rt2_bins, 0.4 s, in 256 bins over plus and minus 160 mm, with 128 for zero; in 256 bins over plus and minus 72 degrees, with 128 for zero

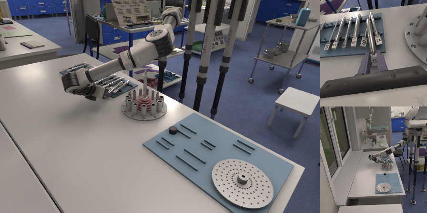R 647 -24 22, -78 -22 -58, -28 96 1, 17. Base. Camera 1138 751 529, -64 -56 -53, -69 72 7

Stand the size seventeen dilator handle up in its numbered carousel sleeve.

0 135 130 128 128 128 128 255 128 128 128
